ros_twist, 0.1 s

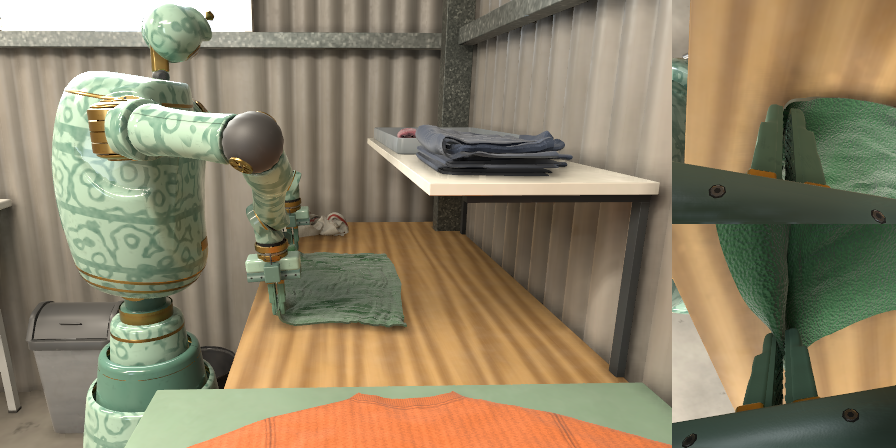R 345 -164 799, 8 5 -100, 100 -1 8, 5. L 351 331 798, 7 10 -99, 100 -1 7, 5. Base. Camera 441 -1188 1229, 3 97 -23, 100 -3 0

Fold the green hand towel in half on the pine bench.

right_twist: {linear: {x: 0.035, y: -0.001, z: 0.087}, angular: {x: 0.00, y: -0.05, z: -0.01}}
right_gripper: {position: 0.000}
left_twist: {linear: {x: 0.036, y: -0.005, z: 0.089}, angular: {x: 0.01, y: -0.03, z: -0.01}}
left_gripper: {position: 0.000}
cmd_vel: {linear: {x: 0.000, y: 0.000}, angular: {z: 0.00}}
